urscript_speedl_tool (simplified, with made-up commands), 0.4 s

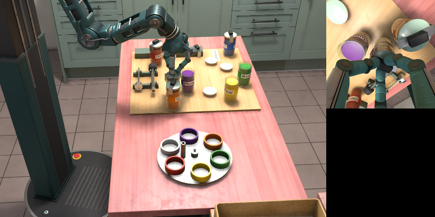R 33 834 1305, 0 100 0, -97 0 -23, 11, tips 0 -10 148, 13 8 151, -13 8 151. Base. Camera 962, -1 61 79, 100 2 0

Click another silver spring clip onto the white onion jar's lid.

speedl(in_tool([-0.001, -0.002, -0.010, 0.00, 0.00, 0.01]), a=5)
rq_move(226)
set_thumb([0.000, -0.020, 0.006])
set_index([0.032, 0.017, 0.013])
set_middle([-0.032, 0.017, 0.013])
set_base([0.000, 0.000, 0.000])
